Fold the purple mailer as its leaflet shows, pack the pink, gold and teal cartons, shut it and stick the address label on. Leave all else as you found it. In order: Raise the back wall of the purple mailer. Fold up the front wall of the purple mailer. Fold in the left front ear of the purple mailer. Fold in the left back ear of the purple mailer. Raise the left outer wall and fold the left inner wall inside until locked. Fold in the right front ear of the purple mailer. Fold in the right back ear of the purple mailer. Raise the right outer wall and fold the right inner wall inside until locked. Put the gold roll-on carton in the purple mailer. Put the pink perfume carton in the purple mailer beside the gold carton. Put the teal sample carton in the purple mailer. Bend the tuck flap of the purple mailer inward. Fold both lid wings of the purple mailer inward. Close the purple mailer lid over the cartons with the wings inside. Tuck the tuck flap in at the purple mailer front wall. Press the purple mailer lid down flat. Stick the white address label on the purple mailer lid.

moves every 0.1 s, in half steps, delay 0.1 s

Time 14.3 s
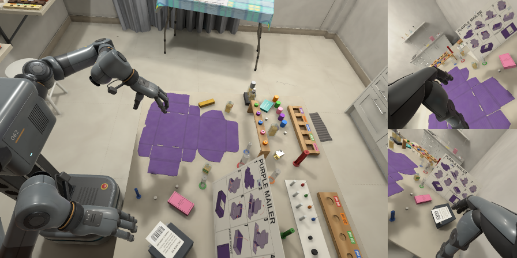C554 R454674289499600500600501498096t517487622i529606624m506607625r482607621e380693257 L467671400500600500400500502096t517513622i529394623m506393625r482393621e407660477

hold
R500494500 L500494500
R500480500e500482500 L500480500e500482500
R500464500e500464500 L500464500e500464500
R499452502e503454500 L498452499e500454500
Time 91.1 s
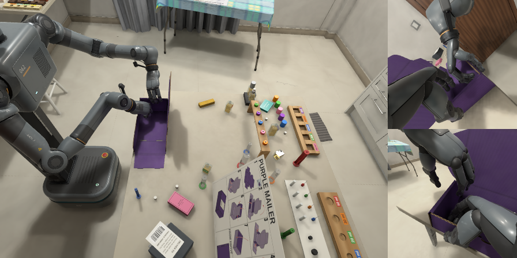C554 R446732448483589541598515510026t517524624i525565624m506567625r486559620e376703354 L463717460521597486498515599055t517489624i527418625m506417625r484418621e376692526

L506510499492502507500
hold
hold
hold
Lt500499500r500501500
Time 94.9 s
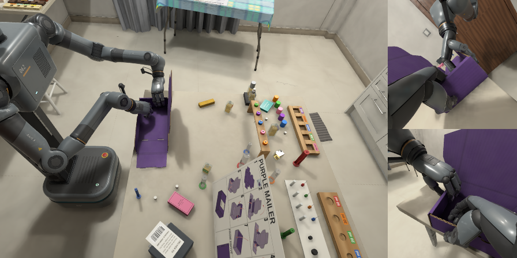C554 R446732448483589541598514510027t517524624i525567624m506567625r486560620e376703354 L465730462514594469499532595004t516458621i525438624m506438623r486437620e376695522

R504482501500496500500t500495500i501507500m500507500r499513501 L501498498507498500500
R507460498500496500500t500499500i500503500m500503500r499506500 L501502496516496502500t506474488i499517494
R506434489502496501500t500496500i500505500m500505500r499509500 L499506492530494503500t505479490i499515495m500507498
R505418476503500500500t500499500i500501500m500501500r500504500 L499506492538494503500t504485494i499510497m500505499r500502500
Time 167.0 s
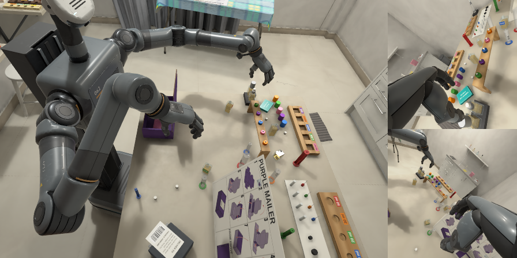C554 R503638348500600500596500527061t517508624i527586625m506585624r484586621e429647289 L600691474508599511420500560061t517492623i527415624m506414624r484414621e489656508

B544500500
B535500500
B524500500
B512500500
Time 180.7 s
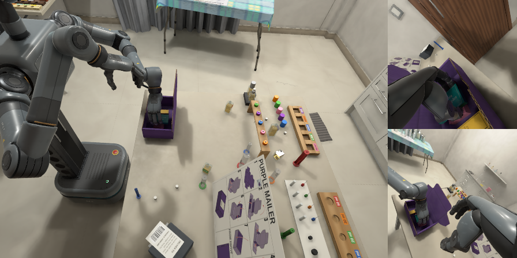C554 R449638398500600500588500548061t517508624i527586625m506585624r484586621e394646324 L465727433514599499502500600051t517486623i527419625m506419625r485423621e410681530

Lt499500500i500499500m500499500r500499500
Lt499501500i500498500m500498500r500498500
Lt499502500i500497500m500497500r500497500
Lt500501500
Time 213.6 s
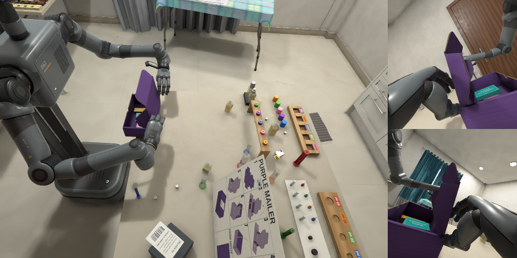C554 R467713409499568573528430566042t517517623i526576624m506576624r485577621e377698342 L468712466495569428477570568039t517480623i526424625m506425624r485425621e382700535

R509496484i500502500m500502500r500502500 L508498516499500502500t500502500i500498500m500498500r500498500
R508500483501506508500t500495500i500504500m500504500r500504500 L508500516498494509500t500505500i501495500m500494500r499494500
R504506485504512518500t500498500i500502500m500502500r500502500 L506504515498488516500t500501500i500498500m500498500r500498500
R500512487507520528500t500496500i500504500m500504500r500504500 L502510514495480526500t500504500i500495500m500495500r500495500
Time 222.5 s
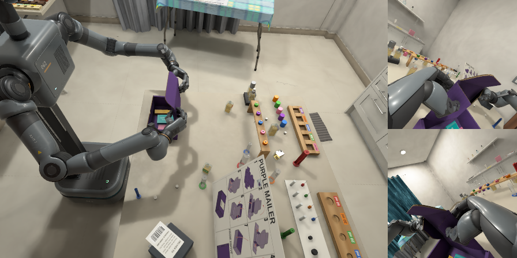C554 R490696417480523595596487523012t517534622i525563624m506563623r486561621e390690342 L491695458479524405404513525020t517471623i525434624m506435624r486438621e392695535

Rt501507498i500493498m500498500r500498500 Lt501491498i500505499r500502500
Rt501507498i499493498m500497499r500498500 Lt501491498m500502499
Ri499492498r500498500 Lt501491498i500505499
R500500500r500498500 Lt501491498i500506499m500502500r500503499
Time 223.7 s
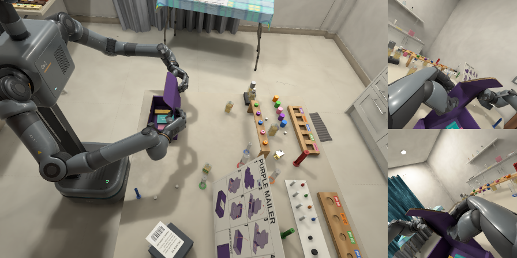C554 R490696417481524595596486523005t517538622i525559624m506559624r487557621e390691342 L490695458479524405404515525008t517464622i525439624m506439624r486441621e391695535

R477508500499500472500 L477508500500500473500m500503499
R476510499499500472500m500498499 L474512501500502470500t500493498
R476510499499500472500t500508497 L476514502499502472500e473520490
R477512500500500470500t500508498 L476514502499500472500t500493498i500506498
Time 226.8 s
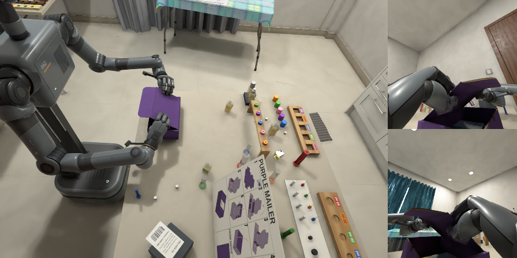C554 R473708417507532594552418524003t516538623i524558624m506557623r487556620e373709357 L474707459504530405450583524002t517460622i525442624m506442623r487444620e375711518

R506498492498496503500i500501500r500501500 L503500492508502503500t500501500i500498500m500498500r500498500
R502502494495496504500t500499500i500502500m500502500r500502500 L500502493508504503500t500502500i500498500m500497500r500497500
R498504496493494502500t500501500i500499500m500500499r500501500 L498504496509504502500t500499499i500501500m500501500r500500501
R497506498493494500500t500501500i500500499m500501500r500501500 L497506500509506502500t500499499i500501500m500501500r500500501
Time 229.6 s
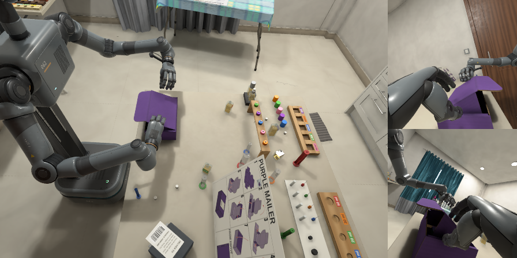C554 R468713409498568573526430566041t517518624i526575625m506576625r485575621e379699344 L473703470479566428457560567049t517486624i527421625m506420624r484420621e388697535

Ri500498499 L521486526510478537500m500497500r500497500
L518496513517470540500i500498500m500498500r500498500
L512504504524464545500
L511506498525458544500
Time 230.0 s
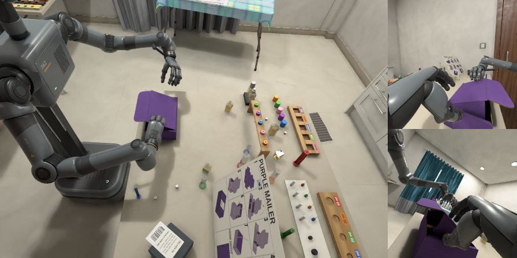C554 R467713409498568573526430566041t517518624i526575624m506576625r485575621e379699344 L478701475473565429431538561057t517490623i527417625m506416624r484416621e389692539

L511508498523452540500
L511510498518448533500t500502500i500499500m500499500r500499500
L513512500512442527500
L513514500504440521500t500502500i500498500m500498500r500498500
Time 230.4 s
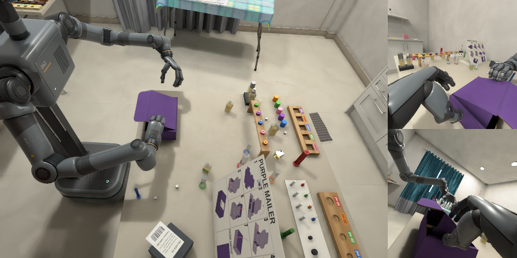C554 R467713409498568573526430566041t517518624i526575624m506576625r485575621e379699344 L480703475479569431407507535058t516491623i527416625m506416624r484416621e385687547

Ri500498500 L514514498494440515500
L517518498479444512500t500502500i500498500m500498500r500498500
L518524499467454511500
L523526500458468519500t500502500i500498500m500498500r500498500
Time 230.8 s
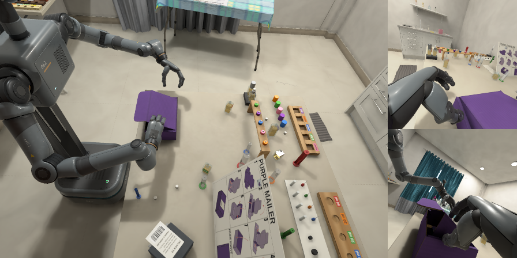C554 R467713409498568573526430566041t517518624i526575624m506576625r485575621e379699344 L484706474502561421400496494062t516493623i527414625m506414624r484414621e378691548

L526526502454484528500
Ri500498500 L527524498457496538500t500502500i500498500m500498500r500498500
L523520492462502544500r500499500
L516516475473504542500
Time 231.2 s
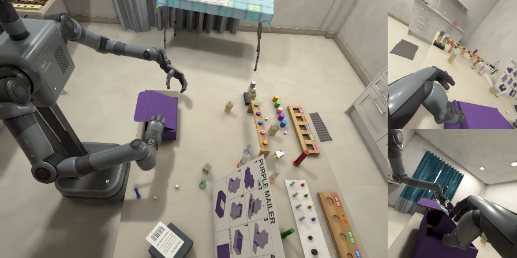C554 R467713409498568573526430566041t517518624i526575624m506576625r485575621e379699344 L489710474501538407404473488065t516494623i527413625m506412624r484412621e378696542

L507514450482504534500
R501496498499500504500t500499500i500499500m500501499r500501500 L498516439489502524500
R508486496498498513500 L494516441495498516500
R517472488498498523500t500496500i500503501m500504500r500505500 L492514457499498512500
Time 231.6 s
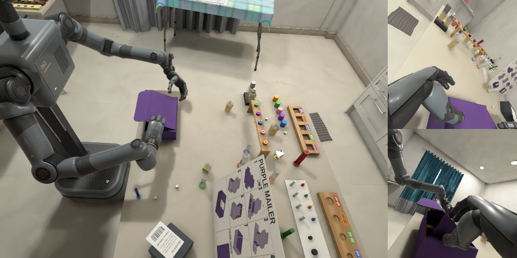C554 R468713409497568573527430566041t517518624i526575625m506576625r485575621e379699344 L491713464491521403415448497067t516495623i527412625m506412624r484412621e386697536

R525462476501500533500i500504500 L494510478500498507500
R528460469500502537500t500495500i501506500m500505500r500505500 L498506493
R528460466498504533500t500495500i501505500m500505500r500505500 L497504498
R521466478489502529500
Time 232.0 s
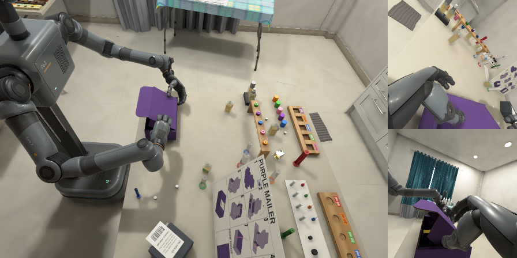C554 R472704403480566572544440567050t517514624i527581625m506580625r484580621e386693342 L490715458491520402418443496067t517495623i527412625m506412624r484412621e387698534

R509470502475498526500t500494500i500505500m500505500r500506500 Lt499499500
R500474527461496526500r500504500 L500500500500500500500
R492476544452498524500t500493500i501507499m500507500r499507500
R489478552448502519500t500496500i500503500m500504500r500503500
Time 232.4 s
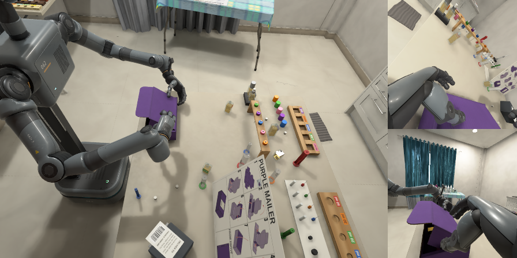C554 R474699405465574557553466578062t517508624i527586625m506586625r484586621e393685339 L490715458491520402418443496067t518495623i527412625m506412624r484412621e387698534

R486478552448506513500t500492500i501507500m500507500r499507500 Lt498499500
R486478552448510509500t500496500i500503500m500504500r500503500
R485480554452516504500t500492500i501507500m500508500r499508500
R485480551456520499500t500496500i500504500m500504500r500504500
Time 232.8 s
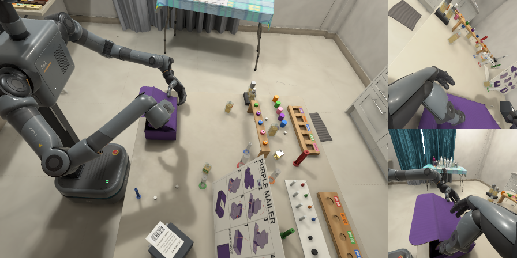C554 R471694415459587527559503581075t517501624i528592625m506593625r483593621e401674338 L490715458491520402418443496067t517495623i527412625m506412624r484412621e387698534

R485480551459524495500t500492500i501508500m500508500r499508500
R485478551462526487500t500496500i500504500m500504500r500504500
R482480551468528483500t500493499i501507499m500508500r499507500
R480480550474530478500i500504499m500505500
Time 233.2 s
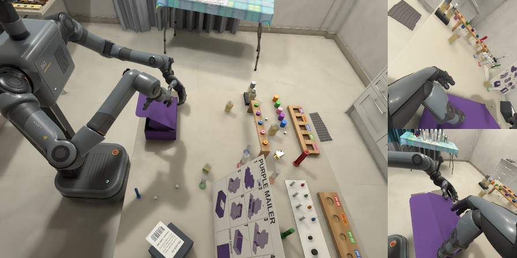C554 R468690425467594506573521565091t517493624i528600625m506600625r483600621e408667341 L490715458491520402418443496067t517495623i527412625m506412624r484412621e387698534

R481480548479530474500t500493498i501507498m500508499r499508499 Lt497498500
R483480547486528472500t500497499i500503499m500503500r500504500
R483482547491528468500t500493496i501507496m500507497r499507497e520488523 Lt497498501
R481482546497526468500t500495498i500504498r500504498
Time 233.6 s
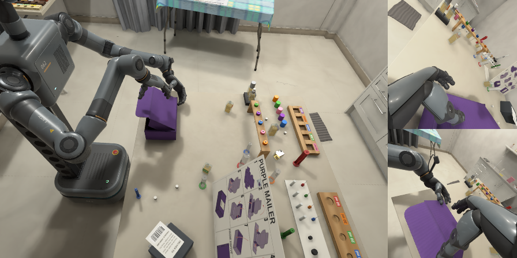C554 R465686435486599498589513544096t516487622i529607623m506607624r482608621e413663346 L490715458491520402418443496067t517495623i527412625m506412624r484412621e387698534

R481482546503524465500t500491495i501508495m500508495r499508496
R482482544509520464500t501499499i500502499m500502499r500502499 Lt499500500i500501500
R482482541512518467500t500493497i501506497m500506497r499506497 Lt500493500i500505500m500502500
R484486535513514472500t500493497i501507496m500507496r499507495 Lt501484499i499510500m500505500
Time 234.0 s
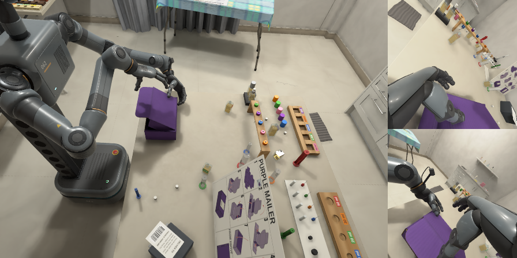C554 R462682445512599501595488528096t517481619i530613620m506614621r481614617e416663351 L490715458491520402418443496066t516495624i527412625m506412624r484412621e387698534

R489492524510508480500t500492496 Lt502475497i499514499m500508499
R495496514506504489500 Lt501483498i500508500m500505500
R499498504504502495500r500501499 Lt499497499i500499500m500501500
Ri500500499 Lt498508501i501494501m500497501
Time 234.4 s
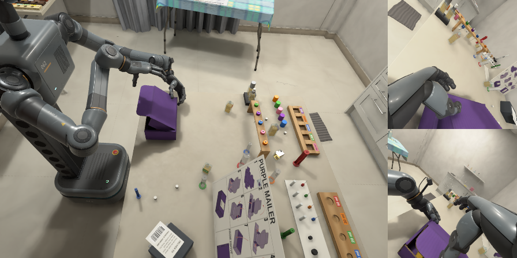C554 R460680450525597506594474521096t517473615i531620616m506621617r481621612e417666354 L490715458491520402418443496036t519474623i526425624m506418624r484412621e387698534

Lt498512501i501493500m500496500
L498500499t498514501i500497500m500501500r501506500
L498500499t498518500i501493500m500496500r500501500
Lt498518499r500499500
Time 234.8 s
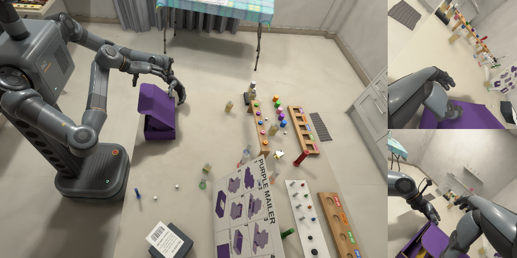C554 R460680450525597506594474521096t517473615i531619615m506621616r481620612e417666354 L490716458491520402418443496051t518484624i527418625m506415624r484413621e387698534

R498500499
hold
Lt499502500
hold
Lt500498500
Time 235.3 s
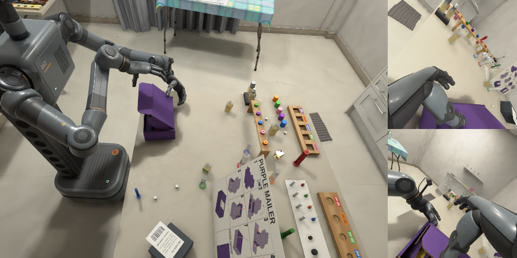C554 R460680450525597506594474521096t517473615i531619615m506621616r481620612e417666354 L489716458491520402418443496072t516501623i527412625m506412624r484412621e387698534

R500502500499500502500t500499500i500501500m500501499r500501499 Lt500497500
R500504500498498506500 L494498501499496504500t500496500
R501504498497494510500t500497498i500503498m500503498r500503498 L490496503498492509500t500497500
R502506497494492518500t500494496m500502498 L484494505498486513500t500497500
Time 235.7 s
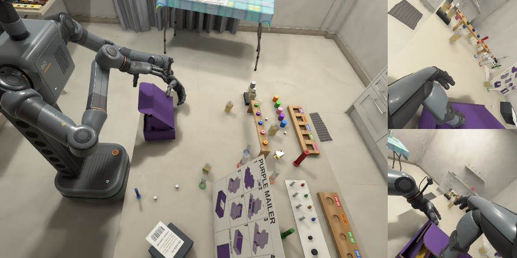C554 R460681450522597506595477522096t517476617i531620615m506622616r481621612e417666354 L489715458492519402420441494069t517498623i527412625m506412624r484412621e386698534

R502510497493490522500t500498498i499495503m500495503r501495504 L481494506495484516500
R501514498493490522500t500499500i500499500m500499500r500499500 L482496504496486515500
R500518497494492518500t500499497i500503498m500503498r500503498 L488498503497490510500e486498509
R497526498497494510500m500505496 L494498501
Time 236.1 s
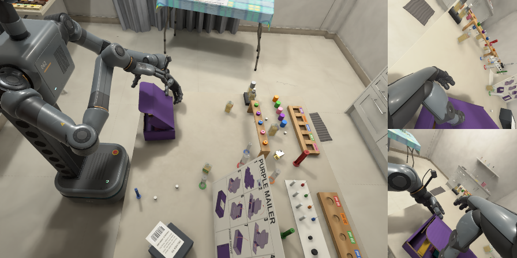C554 R460684449507600502595493529096t517472615i531619615m506621616r481620613e418665355 L486714460501517401427432488066t517495623i527412625m506412624r484412621e382699536

R494532498 L497498500499498502500
R494528498t500494494i500501499r500501499 L498500499
R494522498
R500516500t500498498
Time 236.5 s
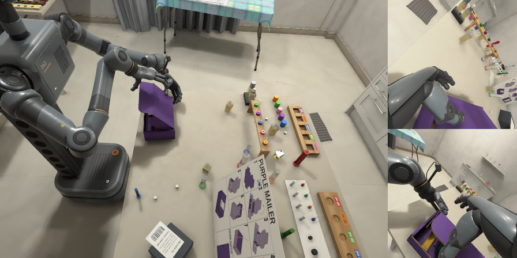C554 R459690449504600501595496531096t517470611i531624612m506625613r480625609e416667354 L485714460502516401429431487066t517495623i527412625m506412624r484411621e381699537

R504514501
R507520498
R506528495e494504491
R503532492501500498500 Lt500500501
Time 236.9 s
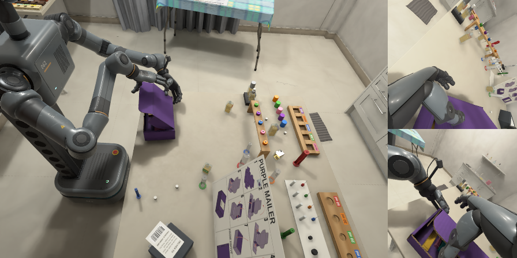C554 R460694448504600501595496531096t517469610i531624612m506625613r480625609e416669353 L485714460502516401429431487066t517495623i527412625m506412624r484411621e381699537

R503530492502500497500
R509530494504500491500
R514530498505500484500t499502501
R520526500507502478500 Lr500501500
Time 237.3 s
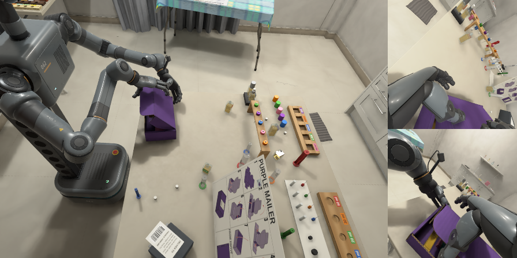C554 R461700447509600504595491531096t517467609i531624612m506625613r480625609e413671351 L485714460502516401428431487065t518494624i527412625m506412624r484411621e381699537

R523520502508502476500t499504502 Lt498502499
R522514501508500479500 Lt497502499
R520510500506500485500t500505503 Lr500502500
R513506500503500492500 Lt495503499
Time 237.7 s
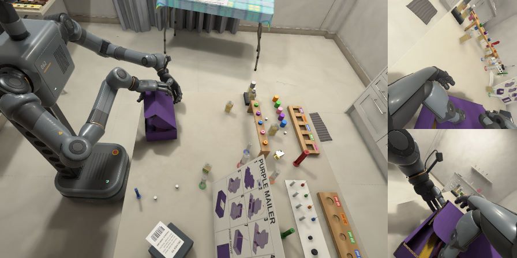C554 R465704448524597508592475530096t517467609i531624612m506625613r480625609e409675349 L485714460502516401429431487065t520493624i527412625m506412624r484411621e381699537

R507502500501500496500
Rt499504503 Lt494503499
R503498500
Rt499504502 Lt493503500
R502498501500498500500 L496504499501500498500t493504500
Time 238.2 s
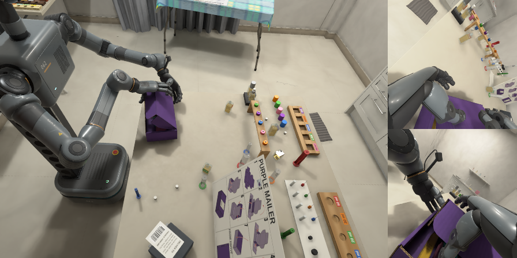C554 R466704448527596509591472530096t517469611i531624612m506625613r480625609e408676348 L486714460503516401429431487065t519494623i527412625m506412624r484412621e381699537

R500500503501496498500 Lt492504500
R500502503501494498500 L494508498502498497500t492504499
R500506503501494496500 L492508497501496496500r500499500
R500506503502496494500 L492510497502498494500t491504499r500499500
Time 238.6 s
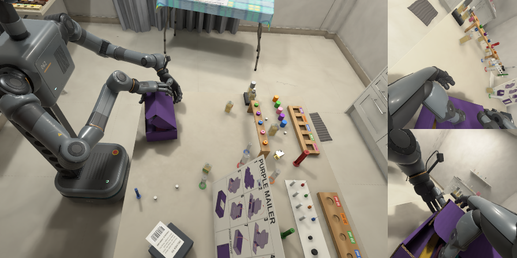C554 R466705448527596510590471533096t516469610i531624612m506625613r480625609e408677347 L485714460505516401428432485066t519495624i527412625m506412624r484412621e380699537

R499508502503498492500 L492510497503500492500
R500508500504500491500 L491510496503502492500t491503499
R500508500504500491500t501503503 L491510496503502492500t490502498
R500506500504500491500 L491510496503504492500
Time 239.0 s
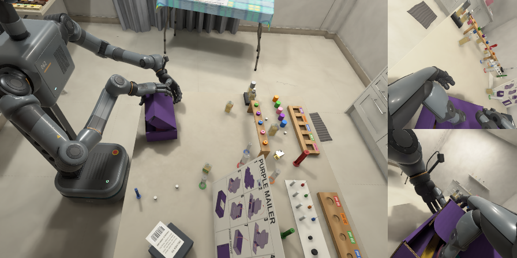C554 R465707448532594512588466533096t516469610i531624612m506625613r480625609e405679346 L485714460506517402426435484067t519496624i527412625m506412624r484411621e379700537

R500504500504500491500 L491510496503504492500
R500504500503500492500t500504502e494504495 L492510497504504491500t489502499
R501504498503500492500e494502495 L492510497506502492500
R501502498504500491500e491506498 L492512497506502492500
